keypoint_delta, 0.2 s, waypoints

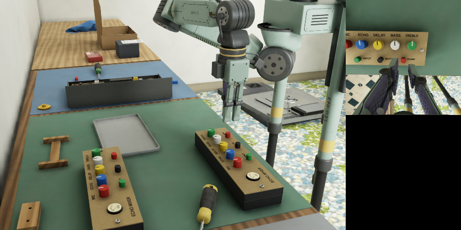R 143 366 856, 0 100 -1, -29 1 96, 19. Base. Camera 487, 0 40 92, 100 1 0

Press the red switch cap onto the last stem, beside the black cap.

R497468495496498478488502502 B500500500
